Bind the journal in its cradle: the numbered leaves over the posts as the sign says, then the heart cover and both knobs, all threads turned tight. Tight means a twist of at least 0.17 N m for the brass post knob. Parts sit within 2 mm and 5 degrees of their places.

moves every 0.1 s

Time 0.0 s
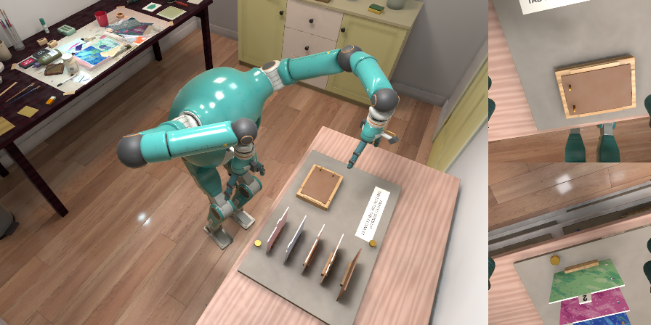C550 R497712409500600500572500570126t500425646i512574647m488574647e424663400 L601713442500600500429500429126t500575645i512426647m488426647e594667515

hold
B501498499
B505493497
B510486494
B515480491
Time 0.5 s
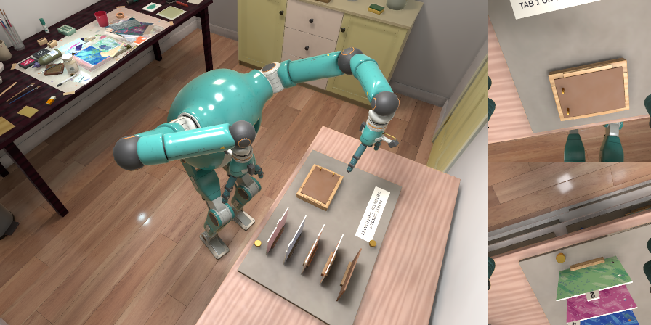C550 R495712404500600500572500569126t500425646i512574647m488574647e422663397 L599713436500600500428500430126t500575645i512426647m488426647e594667510

B519475488
B521470486
B523467485
B524466485
B523467485
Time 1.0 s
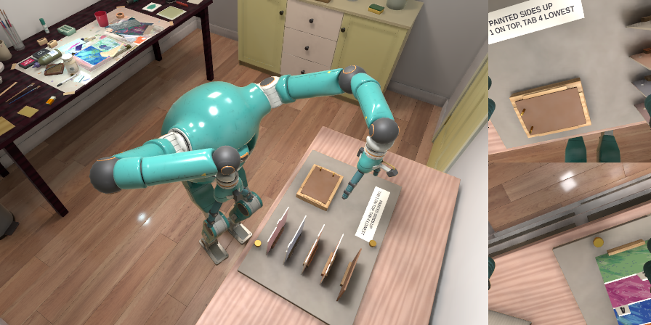C550 R485712381500600500576500565126t500425646i512574647m488574647e412663380 L590713407500600500425500434126t500575645i512426647m488426647e590667483

B522469485
B520472487
B518476489
B513482491
B508488494
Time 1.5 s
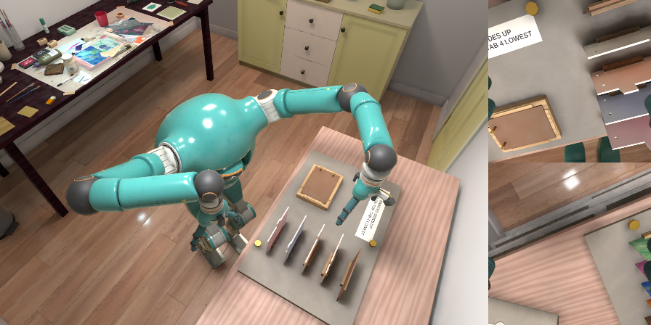C550 R476713364500600500579500561126t500425646i512574647m488574647e403663365 L583713385500600500422500438126t500575645i512426647m488426647e585667460

B504495498
hold
hold
hold
hold
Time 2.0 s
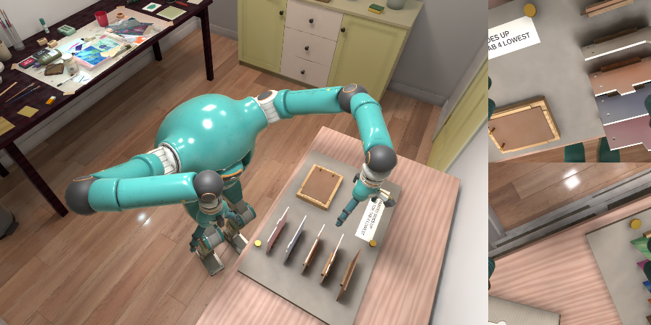C550 R476712364500600500579500561126t500425646i512574647m488574647e402663364 L583713385500600500422500438126t500575645i512426647m488426647e584667458

hold
R500496500e499493504 L500495500e502501500
R500487501e498480510 L500486501e503499499
R499479502499500499500e497468515 L499477501499500499500e501493499
R499474502499500499500e497463517 L498472502e498487499
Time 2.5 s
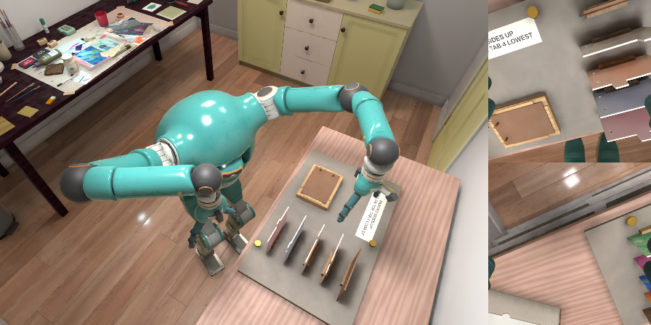C550 R476705365501600499579500561126t500425646i512574647m488574647e401655368 L582705385501600499422500438126t500575645i512426647m488426647e585665458

R499471501e499463517 L499470502e495484499
R500476501499500500500e499467515 L500476501500500500500e494484500
R500479500e500468515 L499479500e493483500
R500481500e500469515 L499481500e491483501
R500482500e501470515 L500483500e490484500
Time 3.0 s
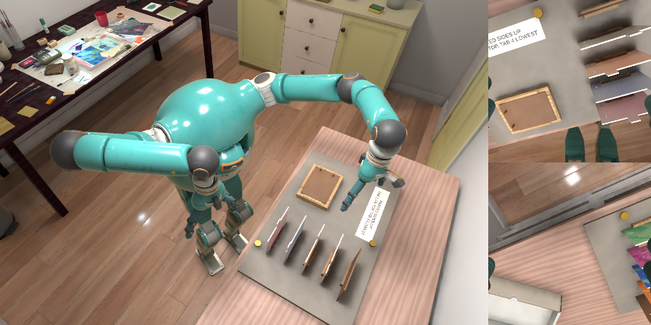C550 R475692365501600498579500561126t500425646i512574647m488574647e401636377 L582691386501600499422500438126t500575645i512426647m488426647e581656458

R500484500e502471515 L500485499e488485500
R501489499501500500500e505473514 L501491499e486489498
R502496497502500501500e508477512 L502500498501500501500e485494496
R502503497502500501500 L502507497e492501495
R501506498 L502510498501500501500
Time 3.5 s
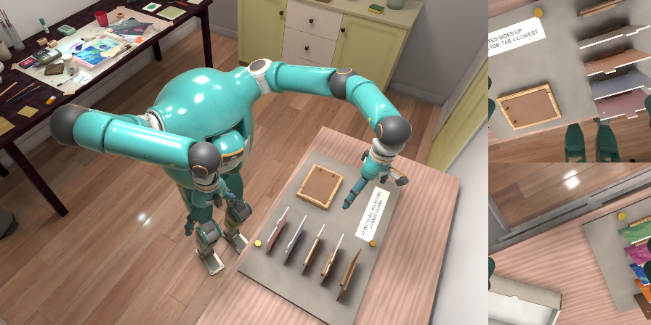C550 R476689364499600501579500561126t500425646i512574647m488574647e404623383 L582690385500600500422500438126t500575645i512426647m488426647e574651456

hold
hold
R499497502
R499502499499500498500t500506500i500494500m500494500 L495500500500503500500t500493500i500507500m500507500
R498511491498500492500t500512500i500488500m500488500e482514490 L488507497500509500500t500488500i500512500m500512500
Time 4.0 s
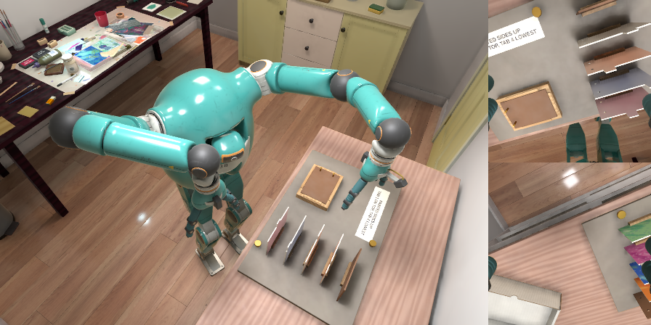C550 R476690363502600499579499561124t500429646i512570647m488570647e404624382 L581690385500600500419500441124t500571646i512430647m488430647e574652456

R496522483497499485500t500511500i500489500m500489500e466526484 L477514494500518500500t500489500i500511500m500511500
R494533478495499478500t500509499i500490499m500490499 L464522492500527499500t500491500i500511500m500511500
R495538477493500473500t500507500i500489500m500489500 L456527491500533499500t500493500i500511500m500511500
R497539480492501471500t500506500i500489500m500489500 L456532491500534500500t500494500i500511500m500511500
R496539482491501471500t500506500i500488500m500488500 L457533490500534501500t500494500i500511500m500511500
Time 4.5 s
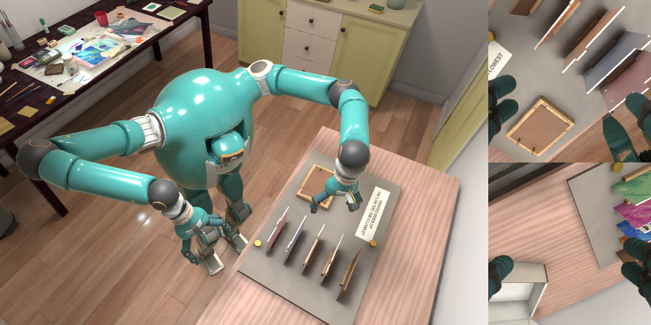C550 R475709351546588488572471563092t500443646i512552647m488552647e379643376 L560705380501600500400501493092t500557646i512448647m488448647e574658453

R493541481490502471500t500507500i500489500m500489500 L457535491500533501500t500494500i500511500m500511500
R490542485490501472500t500507500i500489500m500489500 L460534491500531500500t500493500i500511500m500511500
R488542496491498474500t500508500i500488500m500488500 L465531493500527500500t500492500i500511500m500511500
R487538506491495476500t500509500i500488500m500488500e473535514 L471527494500523500500t500491500i500512500m500512500
R492531518493492476500t500509500i500488500m500488500e476537513 L479521496500517500500t500491500i500512500m500512500
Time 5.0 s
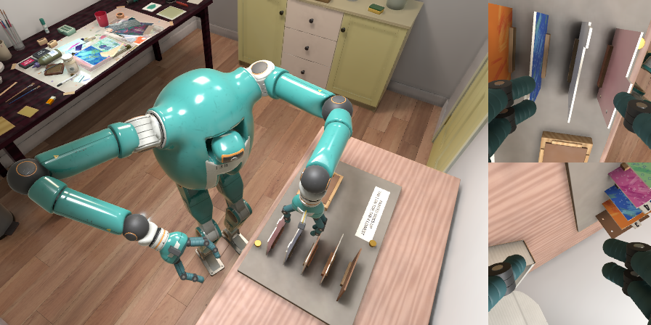C550 R470731349583552479549451572063t500454646i512535647m488535647e359667382 L541722376501600500410501544064t500546646i512465647m488465647e569667445

R498524529495489476500t500509500i500489500m500489500e481543511 L486514497500511500500t500491500i500512500m500512500
R505517537496489476500t500509500i500495500m500495500e485551510 L492509498500506500500t500491500i500506500m500506500
R512510546496488474500t500512500i500495500m500495500e491556509 Lt500489500i500505500m500505500e498501498
R518503549497488473500t500512500e500559507 Lt500488500
R523498548499488475500t500504499i500495499m500495499 Lt500496499i500505499m500505499
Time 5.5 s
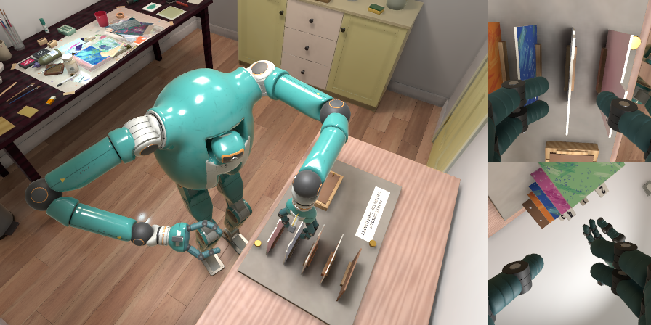C550 R477735373600505497505443582038t500470646i512525647m488525647e352696387 L538725375501600500414501551039t500531646i512475647m488475647e568670443

R528496546500489478500t500514496i500488497m500488497 L500501500500500501500t500485495i500513496m500513496
R532493544500490480500t500506499i500497499m500497499 Lt500494499i500503499m500503499
R535492543501490483500t500514497i500493498m500493498 Lt500486497i500507498m500507498
R537493541501490488500t500497502i500506502m500506502 Lt500503502i500493502m500493502
R539494540500490491500 Lt500505502
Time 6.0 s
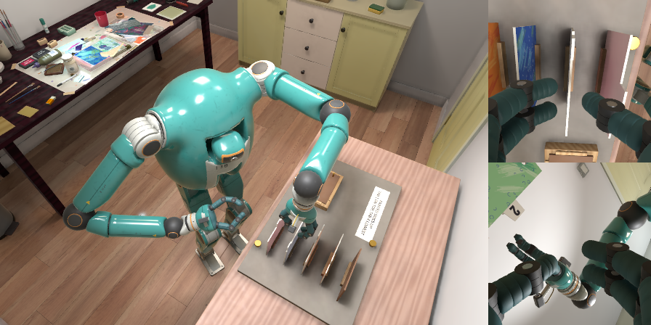C550 R496731398595472516471446579024t500479644i512520646m488520646e366727388 L538725375500600500414500551024t500521644i512480646m488480646e568670443

R539494538500490494500t500493502
R540495537500490497500i500503500m500503500
R541496537499490499500
R540496536498490501500
R537495534498491502500
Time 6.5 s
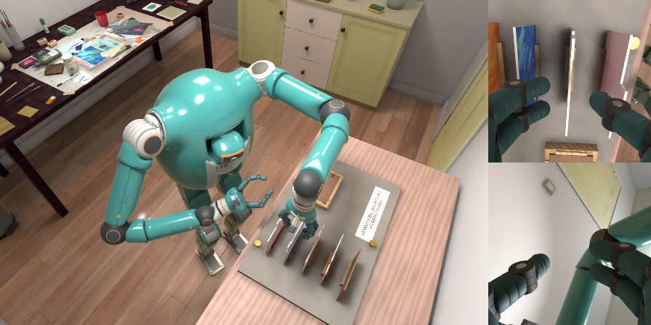C550 R518728420588468534454449572033t500474646i512525647m488525647e391743383 L538725375500600500414500551034t500526646i512475647m488475647e568670443

R529496528498493502500
R519497520498495502500
R510498511499497502500
hold
hold
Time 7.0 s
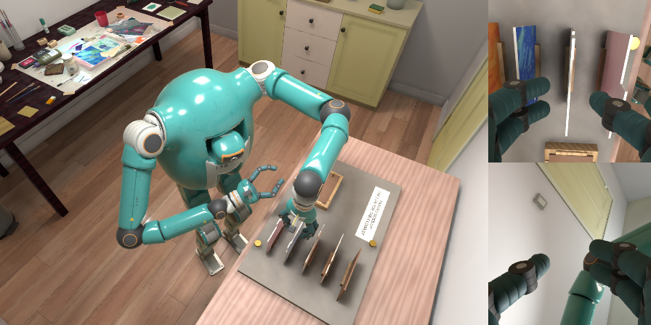C550 R526727428587471540450449570033t500474646i512525647m488525647e404745381 L538725375500600500414500551034t500526646i512475647m488475647e568670443

hold
hold
R500500500 L503510504t500495500i500505500m500505500
L505521509
R499501501 L507532511500501499500t500494500i500505500m500505500
L507536511t500495500i500505500m500505500
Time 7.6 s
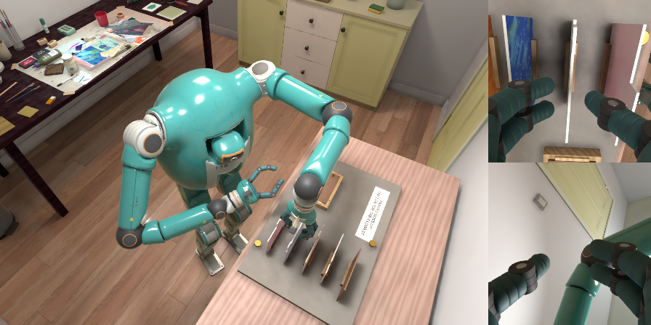C550 R526727428587471540450449570033t500474646i512525647m488525647e403745381 L540734378501600500414501551024t500521646i512480647m488480647e571674445

R498500502 L505531508t500495500i500505500m500505500
R498500502 L502520503t500495500i500505500m500505500
R498500502 L500510500t500495500i500505500m500505500
R498501502 Lt500495500i500505500m500505500
R500501501 Lt500495500i500505500m500505500
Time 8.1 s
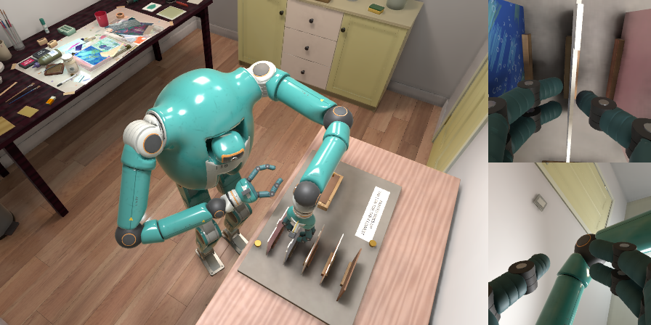C550 R525727429587471540450449570033t500474646i512525647m488525647e403746381 L541744381501600500414501551010t500514646i512487647m488487647e573679447

R502501500500501500500 L500500500t500495500i500505500m500505500
R503501499 Lt500495500i500505500m500505500
R503500499 Lt500495500i500505500m500505500
R502500499 Lt500499499i500501499m500501499
R502500499 Lt500496497i500503498m500503498
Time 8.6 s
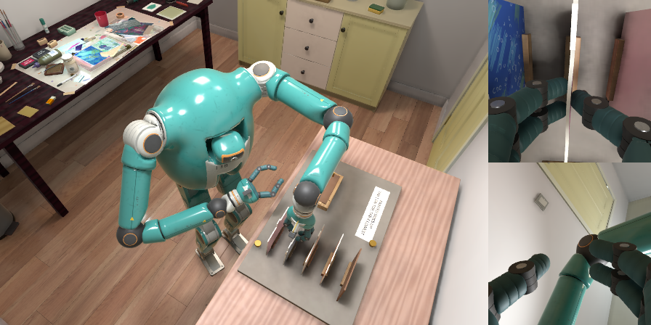C550 R526728428587471540451449571033t500474646i512525647m488525647e403746382 L541744381501600500414501551000t500509646i512491647m488491647e573679447

Lt500492496i500506497m500506497
Lt500490495i500507497m500507497
R501500499 L500498500t500491496
L500495500
R501500500 L500486500m500507497
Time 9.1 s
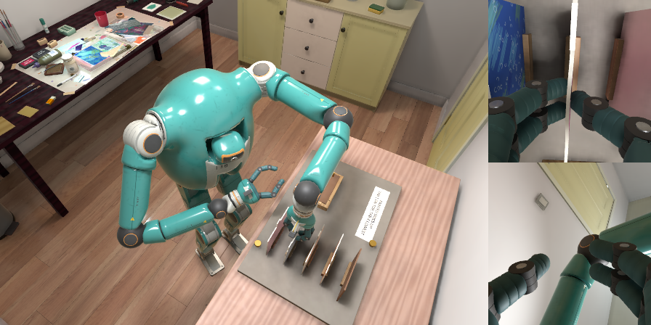C550 R526727428587471540451449571033t500474646i512525647m488525647e404746382 L541743381501600500414501551000t500508645i512492646m488492646e573679447

L500476501
L504462504
L512453509500502501500
L526461520500504503500
L539477531501505506500
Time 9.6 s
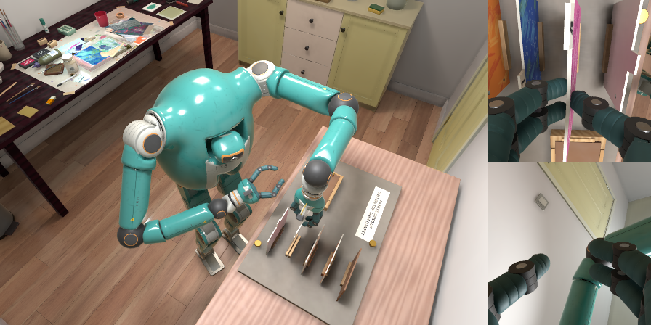C550 R526727428587471540451449571033t500474646i512525647m488525647e404746382 L547723385499600500416500554000t500508645i512492646m488492646e578669453

L543486539502506513500
L541489544502507519500e530504551
L535491548502507521500
R501499500 L530492551502507521500
R506498497 L524494554501507521500
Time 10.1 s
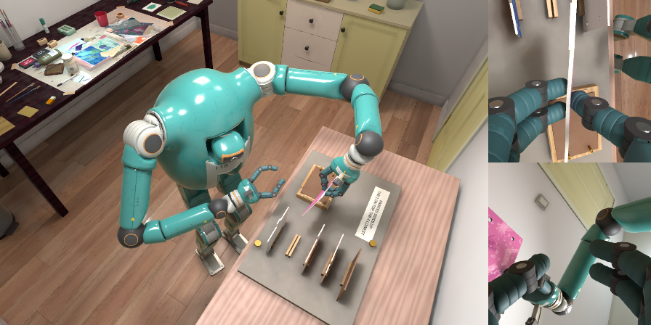C550 R527727428587471540451449571033t500474646i512525647m488525647e404747382 L567717410468594504428472564000t500508645i512492646m488492646e592672481

R512497494 L519496556500506521500
R518495491 L513498554500506520500
R522493489 L508499551500505518500
R518495491 L504500538500504513500
R512496494 L502500524501503508500
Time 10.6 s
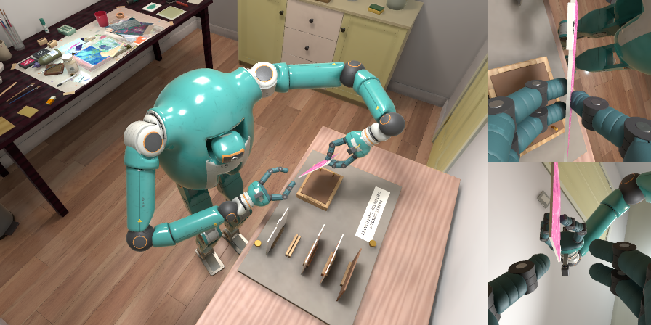C550 R536725424587471540451449571033t500474646i512525647m488525647e413745378 L572715438438578508448451570000t500508645i512492646m488492646e596676506

R505498497 L500500511501501504500
L500500503
hold
R500500500
R502500501t500504500i500496500m500496500
